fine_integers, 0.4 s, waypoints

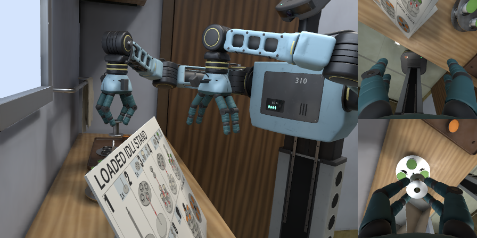R 552 -303 224, -2 0 -100, -100 2 2, 27, tips 19 -22 131, 19 21 131, -19 20 131, -19 -21 131. L 408 -58 246, 0 0 -100, 0 -100 0, 112, tips 19 66 131, 19 -66 131, -19 -66 131, -19 66 131. Base. Camera 1002 455 386, -67 -72 -17, -74 67 7
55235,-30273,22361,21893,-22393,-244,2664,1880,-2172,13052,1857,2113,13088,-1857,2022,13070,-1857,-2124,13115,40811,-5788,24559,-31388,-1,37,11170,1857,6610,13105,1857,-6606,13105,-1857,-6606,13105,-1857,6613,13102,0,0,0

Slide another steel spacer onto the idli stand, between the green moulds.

56887,-28513,22042,22350,-22039,18,1164,1872,-2027,12984,1857,1593,12951,-1857,1651,12929,-1857,-1575,12965,40784,-5820,24577,-31401,-1,35,11170,1857,6610,13104,1857,-6606,13105,-1857,-6606,13105,-1857,6613,13102,-1,10,1
